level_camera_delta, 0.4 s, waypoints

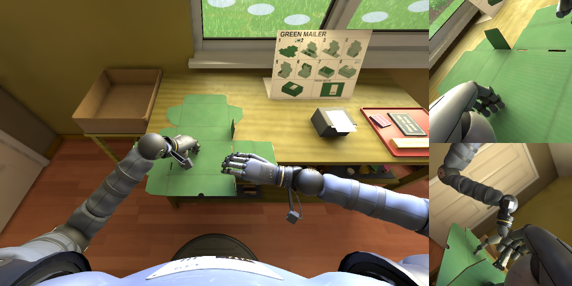R 56 507 244, -64 68 36, -72 -69 1, 51, tips 15 13 125, 21 79 125, 4 79 125, -12 80 122, -27 82 109. L -95 569 339, 1 100 1, -55 1 -84, 57, tips 15 -8 124, 21 -80 126, 4 -80 125, -12 -80 122, -28 -82 109. Base. Head 0 54. Camera 586, 0 81 58, 100 0 0

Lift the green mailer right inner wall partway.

R569503518502506508499t500500500r500500500l500500500 L497511498498500502501t500499501i500501500m500499501r500500500l500500500 B500500500
